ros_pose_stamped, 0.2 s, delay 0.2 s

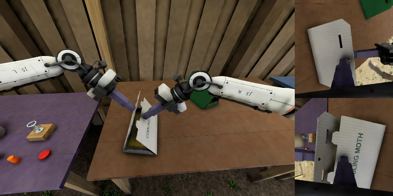R 441 61 115, -4 66 -75, 5 -75 -66, 0. L 438 124 161, 5 -66 -75, 5 -75 66, 0. Base. Head 9 40. Camera 154 13 465, 76 11 -64, 15 -99 0
right_pose: {position: {x: 0.4409, y: 0.0615, z: 0.1146}, orientation: {x: -0.934, y: -0.030, z: 0.009, w: 0.355}}
right_gripper: {position: 0.0000}
left_pose: {position: {x: 0.4376, y: 0.1241, z: 0.1610}, orientation: {x: 0.935, y: 0.032, z: 0.013, w: 0.352}}
left_gripper: {position: 0.0000}
base: {forward: 0.0000, left: 0.0000, turn_left: 0.000}
head: {pan: 0.150, tilt: 0.698}

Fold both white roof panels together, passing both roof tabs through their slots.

right_pose: {position: {x: 0.4408, y: 0.0614, z: 0.1141}, orientation: {x: -0.935, y: -0.030, z: 0.009, w: 0.354}}
left_pose: {position: {x: 0.4382, y: 0.1114, z: 0.1568}, orientation: {x: 0.935, y: 0.033, z: 0.012, w: 0.352}}
base: {forward: 0.0000, left: -0.0001, turn_left: 0.000}
